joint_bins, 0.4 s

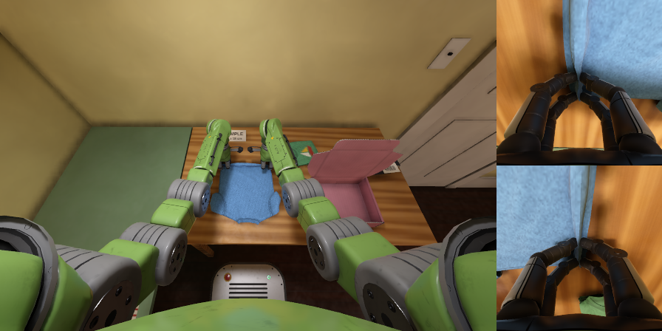R joints -12 31 15 43 146 107 158, 608 -88 18, 0 0 -100, 100 0 0, 0, tips 19 -8 147, 18 8 146, -18 7 147, -18 -8 147. L joints -9 27 22 39 33 -106 43, 608 114 18, 1 0 -100, -100 0 -1, 0, tips 18 6 147, 18 -9 147, -18 -8 148, -18 7 147. Torso joints 766. Base. Head 0 57. Camera 104 0 799, 54 0 -84, 0 -100 0

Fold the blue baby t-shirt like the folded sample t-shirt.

128 135 123 123 131 123 130 72 128 91 141 128 174 149 128 174 149 128 82 149 128 135 123 123 126 133 125 71 128 168 142 128 82 149 128 80 150 128 175 149 128 128 128 128 128 128
